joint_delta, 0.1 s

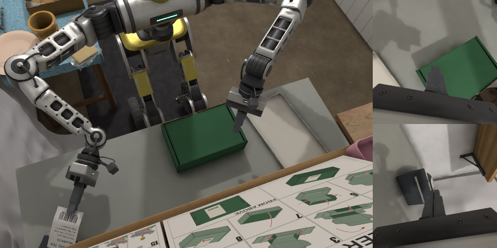R joints 110 63 -126 101 5 -68 -162, 600 -466 939, 81 -57 -12, 10 -7 99, 0. L joints 120 34 -114 96 -75 47 15, 546 68 938, 42 -39 -82, -69 -73 0, 0. Torso joints 270. Base. Camera 859 -235 1821, -39 17 -90, 37 93 1

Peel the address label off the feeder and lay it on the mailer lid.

R518495487582494455507499
